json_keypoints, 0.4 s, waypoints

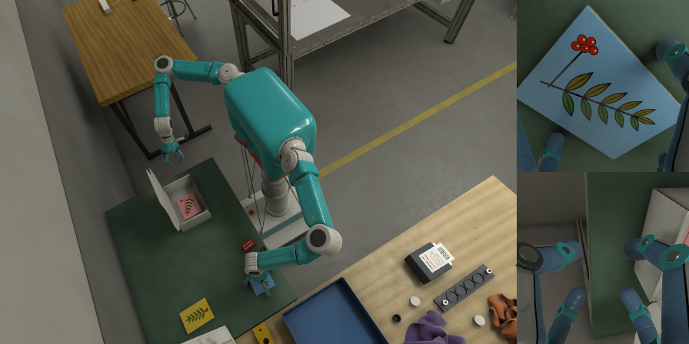R 447 -201 118, 16 20 -97, 68 69 26, 50, tips 0 -31 123, 32 0 123, 0 32 123, -31 0 123. L 358 487 13, 0 0 -100, -100 4 0, 111, tips 0 61 124, 88 0 114, 0 -63 123, -89 0 114. Base. Camera 404 814 1396, -18 -48 -86, -87 49 -9
{"right": {"points": [427.6, -224.8, 233.5, 423.6, -224.7, 108.6, 470.9, -176.3, 126.7], "thumb": [0.0, -31.3, 122.8], "index": [31.6, 0.0, 123.4], "middle": [0.0, 32.2, 123.2], "ring": [-31.3, 0.0, 122.7]}, "left": {"points": [358.1, 486.1, 133.0, 292.9, 489.3, 13.0, 423.4, 483.9, 13.0], "thumb": [0.0, 60.9, 123.7], "index": [88.3, 0.0, 113.9], "middle": [0.0, -63.0, 123.3], "ring": [-88.9, 0.0, 114.0]}, "base": [0.0, 0.0, 0.000]}

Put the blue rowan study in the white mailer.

{"right": {"points": [427.9, -224.8, 233.7, 423.9, -224.7, 108.8, 471.2, -176.3, 126.9], "thumb": [0.0, -30.7, 122.9], "index": [31.5, 0.0, 123.5], "middle": [0.0, 33.1, 123.4], "ring": [-30.8, 0.0, 122.7]}, "left": {"points": [358.1, 486.1, 133.1, 302.9, 489.0, 13.1, 413.2, 484.4, 13.1], "thumb": [0.0, 52.9, 124.7], "index": [87.4, 0.0, 114.7], "middle": [0.0, -51.0, 125.3], "ring": [-89.2, 0.0, 114.1]}, "base": [0.7, 0.0, 0.000]}
